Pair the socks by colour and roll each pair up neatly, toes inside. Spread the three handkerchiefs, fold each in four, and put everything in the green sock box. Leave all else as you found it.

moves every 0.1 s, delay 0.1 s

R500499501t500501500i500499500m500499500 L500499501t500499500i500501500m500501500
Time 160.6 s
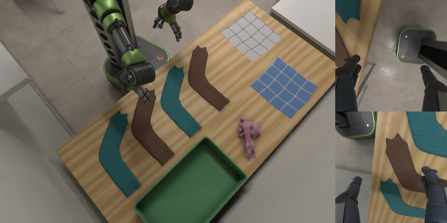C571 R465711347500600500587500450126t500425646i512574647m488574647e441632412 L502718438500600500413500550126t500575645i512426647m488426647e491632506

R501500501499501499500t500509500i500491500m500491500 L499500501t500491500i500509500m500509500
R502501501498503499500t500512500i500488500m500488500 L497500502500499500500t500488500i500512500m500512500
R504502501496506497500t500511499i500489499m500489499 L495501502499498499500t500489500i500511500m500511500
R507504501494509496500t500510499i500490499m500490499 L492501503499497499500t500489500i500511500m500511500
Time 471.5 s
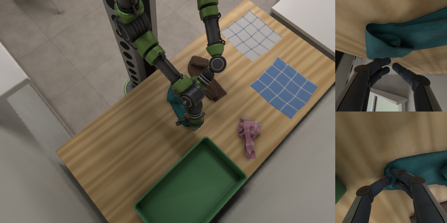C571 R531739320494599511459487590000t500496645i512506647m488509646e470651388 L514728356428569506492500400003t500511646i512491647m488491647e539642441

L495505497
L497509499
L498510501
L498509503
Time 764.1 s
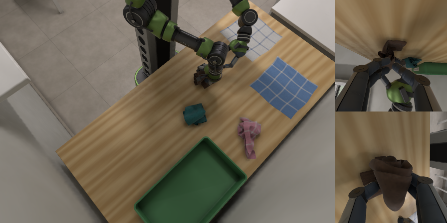C571 R548732382475588540454452575010t500489642i512515646m488516646e476651405 L568722391434561456555500417004t500511646i512490646m488490647e551649493

R499498500513500508500
R499498500513500508500
R499498500512500508500
R499498501512500508500
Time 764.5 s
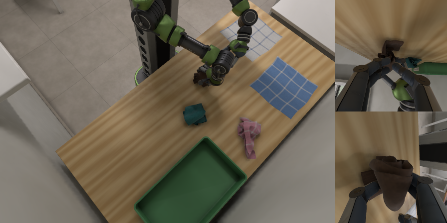C571 R547732382467578553460437567009t500490642i512516646m488516646e484651401 L568722391434561456555500417004t500511646i512490646m488490647e551649493

R500498501512500508500
R500499500513500508500
R500499500513500507500m500482492
R499499500513500508500
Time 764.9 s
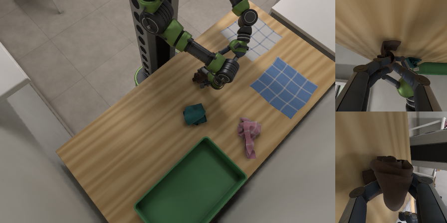C571 R547731382460566564466425556009t500490642i512516646m488517646e492650397 L568722391434561456555500417004t500511646i512490646m488490647e551649493

R499499501512500508500
R499499501512500508500
R499500501512500508500 L499499500
R499500501512500507500
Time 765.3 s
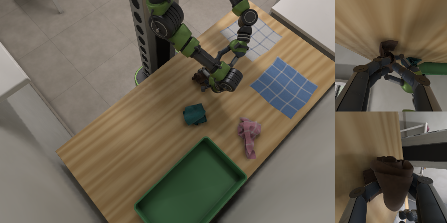C571 R547731382455552573474414544009t500490641i512516646m488517646e501648391 L568722391434561456555500417004t500511646i512490646m488490647e551649493

R499501501511500507500
R498503502505500503500i500482492 L498500500
R498506503499500499500m500481492
R497508504495500496500
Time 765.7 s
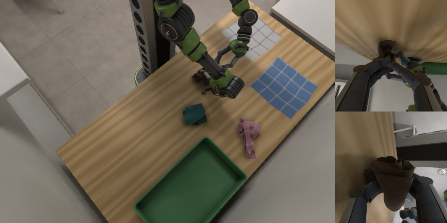C571 R547731383452541578479409535008t500491641i512516646m488517646e510644384 L568722390434561456555500417004t500511646i512490646m488490647e551649493

R497507503494500496500 L498499500
R498504502 L498499500
hold
hold
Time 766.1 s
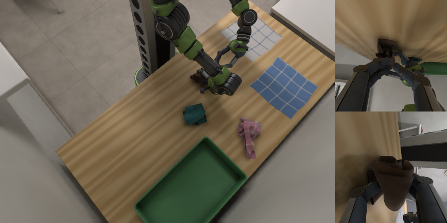C571 R546734384454547575476412540008t500491641i512516646m488517646e506646387 L567721390434561456555500417004t500511646i512490646m488490647e551649493

R500500500
hold
hold
hold
hold
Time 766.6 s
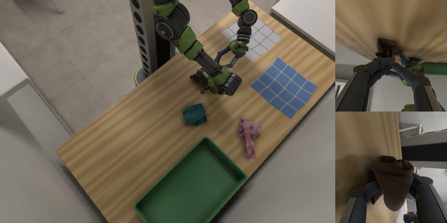C571 R547734383454547575476412540008t500491641i512516646m488517646e506646387 L567722390434561456555500417004t500511646i512490646m488490647e551649493

hold
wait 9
L498499500
L497499500
L495500499
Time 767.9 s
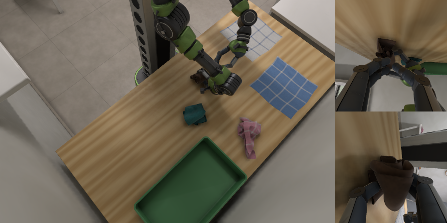C571 R547734383454547575476412540008t500491641i512516646m488517646e506646387 L567722390434561456555500417004t500511646i512490646m488490647e551649493

L494500498
L492500497
L492500497
L492500497
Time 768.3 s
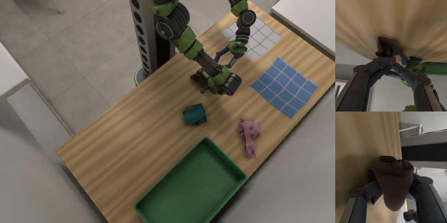C571 R547734383454547575476412540008t500491641i512516646m488517646e506646387 L566722389434561456555500417004t500511646i512490646m488490647e551649494

L493500498
L495500499500500501500
hold
hold
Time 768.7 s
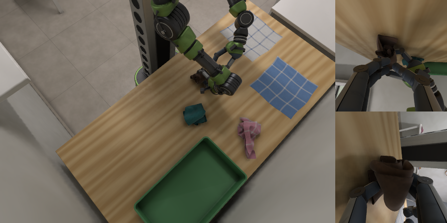C571 R547734383454547575476412540008t500491641i512516646m488517646e506646387 L563722388433560456555500416004t500511646i512490646m488490647e552649494

hold
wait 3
R500496500 L497500499
R500493500499501499500t500508497i500489495m500488495 L496500498
R499492501t500489502i500506499m500505499 L494502497
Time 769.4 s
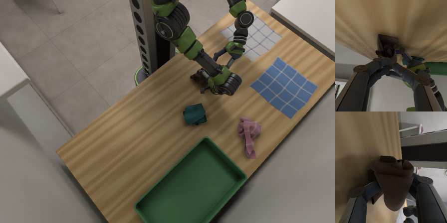C571 R547733383454547575476412540009t500491641i512516646m488517646e505646388 L563722388433560456555500417004t500511646i512490646m488490647e552649494

R498494502498500498500t500473504i500520500m500519500 L494503497
R498496502t500471504i500523501m500522501 L493505498
R499497502498500499500t500474501i500519500m500519500 L494505498
R499497502t500489500i500508500m500509500 L495506498
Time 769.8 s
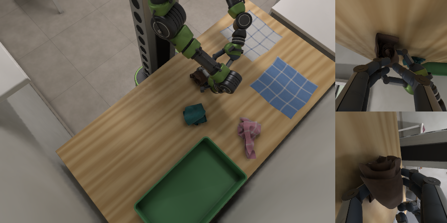C571 R546731384455549574474413542046t500468645i512531646m488531647e503647389 L561723387433560456555500416004t500511646i512490646m488490647e552649494

R498497502498500499500t500498500m500502500 L496506498
R498497502t500501500 L496507498500501499500
R498497502498500498500 L496506498
R498497502t500501500 L496506499
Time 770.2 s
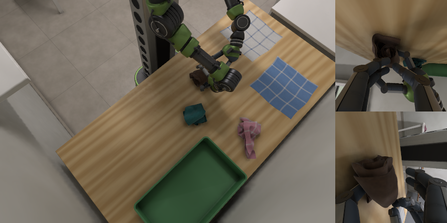C571 R546730384455551573474414544063t500459645i512539646m488539647e500648391 L560725386433560457555500416004t500511646i512490646m488490647e554650493

R498497503498500499500 L497507499
R498497502498500499500t500501500 L497507499
R499497502498500499500 L497507499
R498497502 L497506499
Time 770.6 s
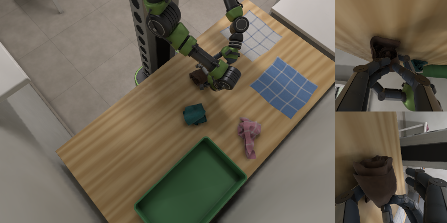C571 R546730385456554572472416546063t500459645i512539646m488539647e498649393 L559728386433561457554500416004t500511646i512490646m488490647e555650491

R498497503499500499500t500501500 L497506499
R498497503498500499500 L498505499
R498497503498500499500 L498504499
Rt500501500
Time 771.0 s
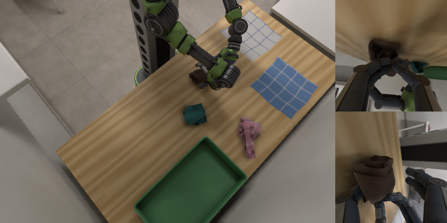C571 R545729385457555571472417547063t500459645i512539646m488539647e496649394 L558730385433561457554500416004t500511646i512490646m488490647e555650491

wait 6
Rt500502500
Lm500499500
hold
Rt500501500
R500499500500500499500t500496500i500504500m500504500
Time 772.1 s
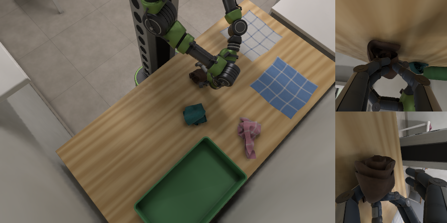C571 R545729385457556571471417548062t500461646i512539646m488539647e495649395 L558730385433561457554500416004t500511646i512490646m488490647e555650490

Rt500486500i500512500m500512500
R501498499499500498500t500481500i500514500m500514500
R502497498497500498500t500483499
R503496496496500497500t500489499
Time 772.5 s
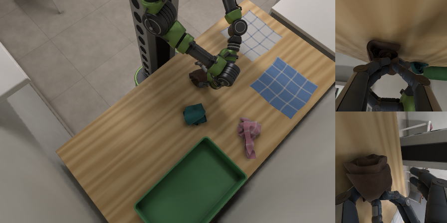C571 R546728385458557571470418549088t500445646i512551647m488550647e495649395 L558730385433561457554500416004t500511646i512490646m488490647e555650490

R503497496494500496500t500496499
R503497496493500495500t500499499
R502498496492500495500t500501500m500501500
R501498497491500495500t500504500
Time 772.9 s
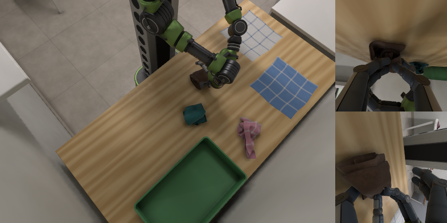C571 R547727383461564566467423554096t500441645i512554646m488553647e493650396 L558730385433561457554500416004t500511646i512490646m488490647e555650490

R501497498489500494500t500504501
R500497499488500493500
R500498500487500491500
R500500500486500491500t500501500
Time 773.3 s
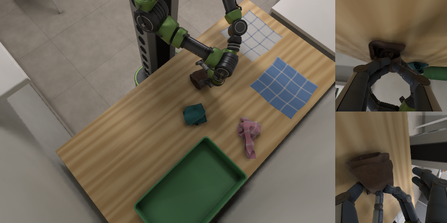C571 R547727382465574557462433563092t500444646i512554646m488554647e487651400 L558730385433561457554500416004t500511646i512490646m488490647e555650490

R500501501484500490500
R500502501483500490500
R499501501483500489500
R499501501483500489500
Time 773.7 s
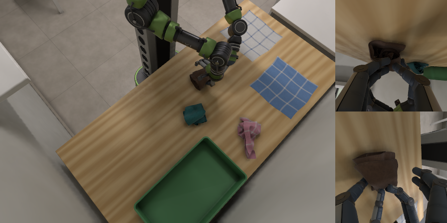C571 R548728382475587542455451574092t500445646i512554646m488554647e478651404 L558730385433561457554500416004t500511646i512490646m488490647e555650490

R498499501483500489500
R498497501483500489500
R497495501483500490500
R498494501484500490500
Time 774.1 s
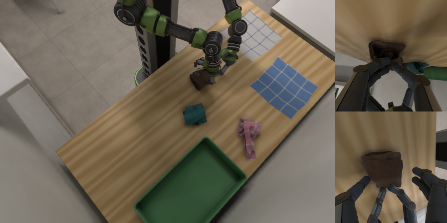C571 R548728381486596523450473582092t500445646i512554646m488554647e468650407 L558730385433561457554500416004t500511646i512490646m488490647e555650490

R498492501486500491500
R498490501487500491500
R498489501489500493500
R498490500491500494500
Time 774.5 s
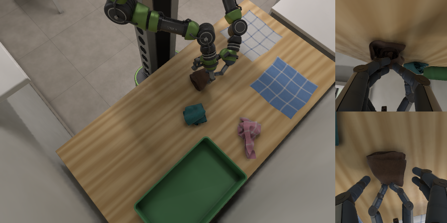C571 R547725381497600507448493585092t500445646i512554646m488554647e459648408 L558730385433561457554500416004t500511646i512490646m488490647e555650490

R498493500
hold
hold
hold
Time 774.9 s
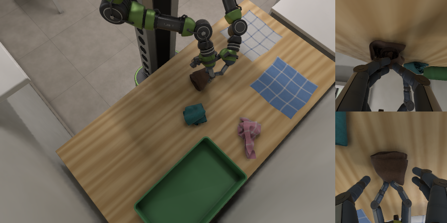C571 R547723381501600501448500585092t500445646i512554646m488554647e454647407 L558730385433561457554500416004t500511646i512490646m488490647e555650490

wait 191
R500493499499500500500t500507500i500493500m500494500 L504493503499499501500t500507500i500494500m500494500
R500487498t500512500i500487500m500489500 L509485506t500515500i500485500m500485500
R498483496499500501500t500512500i500487500m500489500 L516477510500500500500
R495483495500500502500t500512500i500488500m500489500 L521474512501502497500m500491500
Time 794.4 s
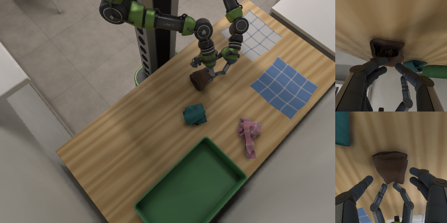C571 R547720380500600500448500585072t500455646i512543646m488545647e454647407 L560726386433560456555500416027t500523646i512479647m488479647e554650492

R495486493500501503500t500512500i500488500m500488500 L524477512502507493500
R497490492501502504500t500512500i500488500m500488500 L526482510503511489500
R502493490500502504500t500512500i500488500m500488500 L527487509504514487500
R507492489500502503500t500503500i500498500m500497500 L529490508505514486500
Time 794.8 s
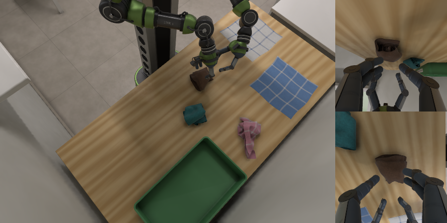C571 R546716377496600500449498586044t500469646i512529647m488531647e455648408 L569720390436568465546497411034t500526646i512475647m488475647e552650491

R513490488500502501500t500512497i500491498m500491498 L533490507506514485500
R518487487t500502499i500499500m500498499 L535489507507513485500
R525483486500502498500t500510497i500492498m500492498 L541486505508512486500
R532479485499502496500t500498501i500500501m500499501 L546484505508511486500
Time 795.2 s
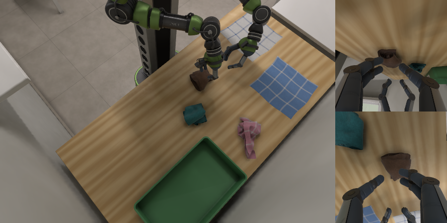C571 R552712373496600501451497587031t500477644i512524646m488526646e462649408 L581717393444580479531497405034t500526646i512475647m488475647e555650486

R538477486499502495500t500503500i500497500m500497500 L551483502506509488500
R542477487498502495500t500496502i500502501m500501501 L553484501504508488500
R544482489499502496500t500497501 L554487501503508488500
R545488492499502497500 L554492503502510488500
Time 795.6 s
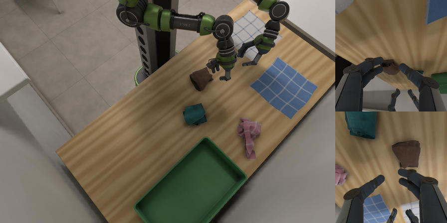C571 R565705368501600499453501588031t500476645i512524646m488524646e473651405 L599712393455589489521499402034t500526646i512475647m488475647e562651478

R545494495500502498500 L554496505502512487500
R544499497500502499500 L554500506501514486500
R544501498500502500500 L553502506501515486500
R543503500500502501500 L552504506500515486500
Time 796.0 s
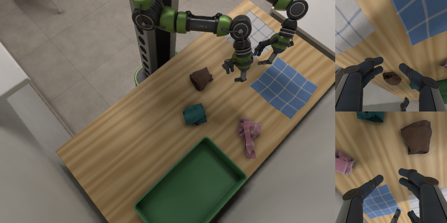C571 R579704366502600499455502589033t500474645i512524646m488524646e484651403 L616711394466594496507498400034t500526646i512475647m488475647e568650472

R542503502500502501500 L550505506500516486500
R542503504501502501500 L549506506499516486500
R542502506501503501500 L547506505499517487500
R542501508 L546507504499517487500
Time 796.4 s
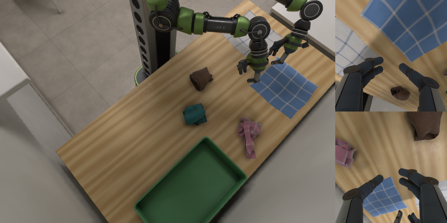C571 R594705366501600500457500591033t500474645i512524646m488524646e499649400 L634713396481598500488498401034t500526646i512475647m488475647e577649466

R540499510500502501500 L543506504499516488500
R537497511 L539506503498515489500
R531496511499501500500 L532504503498512491500
R523496509 L524503502498509493500
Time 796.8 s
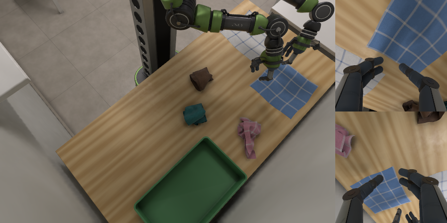C571 R608705370499600500459500591033t500474645i512524646m488524646e514644398 L649716397495600501470499405034t500526646i512475647m488475647e586646462

R513497505500501499500 L514501501499506495500
R505498503
hold
R499499500
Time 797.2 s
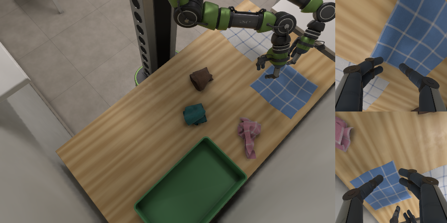C571 R613704371500600500460500592033t500474645i512524646m488524646e520642399 L655717398500600499463499407034t500526646i512475647m488475647e590644460

hold
hold
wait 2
R498498500
hold
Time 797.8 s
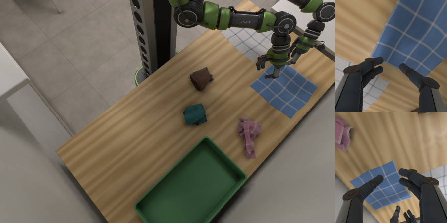C571 R613704371500600500460500592033t500474645i512524646m488524646e520642399 L655717398500600499463499407034t500526646i512475647m488475647e590644460

hold
hold
hold
B501495500
B502485500
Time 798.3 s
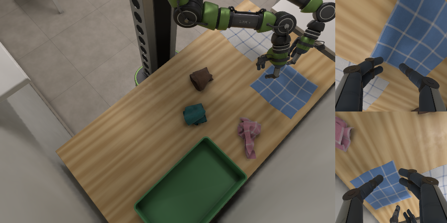C571 R613704371500600500460500592033t500474645i512524646m488524646e520642399 L655717398500600499463500407034t500526646i512475647m488475647e590644460

B503474500
R495500496500500500500 B503463500
B504454500
R496499498 B505445500
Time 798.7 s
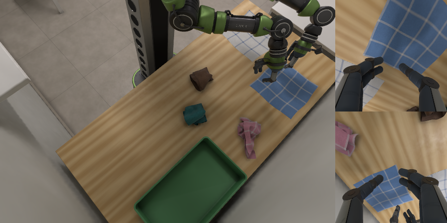C571 R608704365500600500460500592033t500474645i512524646m488524646e514642391 L649717391500600499463499407034t500526646i512475647m488475647e583644453

B507439499
B507434499
B507432500
B507430500
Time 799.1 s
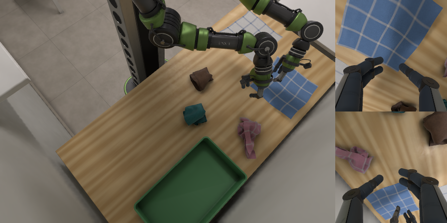C571 R590704345500600500461500592033t500474645i512524646m488524646e498642373 L632717371500600499463499407034t500526646i512475647m488475647e567644434

B508430500
B507432499
B507436499
B506442499
